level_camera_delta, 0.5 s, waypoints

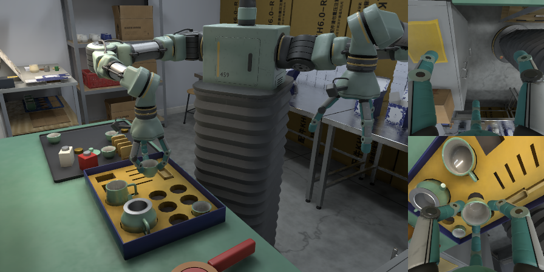R -158 428 830, 0 100 0, 59 0 81, 47, tips 0 -32 146, 28 16 146, -26 15 146. L 345 276 702, 0 100 0, -88 0 47, 142, tips 0 82 147, 71 -41 147, -71 -41 147. Base. Camera 1456, 0 38 93, 100 0 0

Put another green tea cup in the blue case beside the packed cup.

R585514389499500500485t500510497i486492495m515492495 L500500500500500500500 B500500500
